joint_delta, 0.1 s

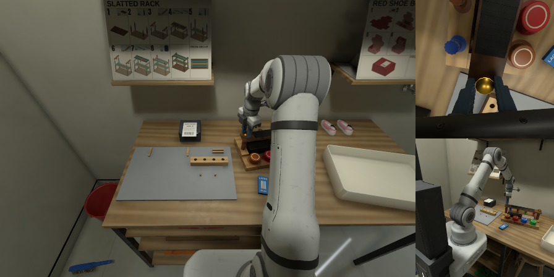R joints 3 36 91 0 53 60, 642 -34 153, 0 0 -100, -89 -45 0, 27. Torso joints 498. Base. Head 0 44. Camera 6 150 733, 72 0 -69, 0 -100 0

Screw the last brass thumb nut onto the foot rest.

R499498504500494776494
